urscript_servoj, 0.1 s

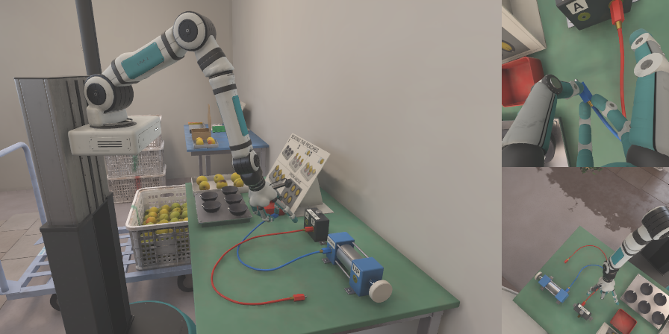R joints 16 55 110 97 23 39, 601 -55 903, 39 28 -88, -75 -45 -48, 18, tips 0 -18 145, 89 -29 145, 10 13 144, -11 13 144, -94 -31 144. Torso joints 861. Base. Camera 473 -1021 1401, 5 95 -31, 100 -5 0
servoj([0.2792, 0.9515, 1.9114, 1.6937, 0.3949, 0.6781])
rq_move(225)
set_thumb([0.000, -0.018, 0.145])
set_index([0.089, -0.029, 0.145])
set_middle([0.010, 0.013, 0.144])
set_ring([-0.011, 0.013, 0.144])
set_little([-0.094, -0.031, 0.144])
set_torso([0.861])
set_base([0.000, 0.000, 0.0000])

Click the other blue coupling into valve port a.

servoj([0.2429, 0.9699, 1.8901, 1.9482, 0.3576, 0.5977])
rq_move(249)
set_thumb([0.000, -0.002, 0.136])
set_middle([0.002, 0.003, 0.138])
set_ring([-0.003, 0.004, 0.138])
set_little([-0.099, -0.033, 0.140])
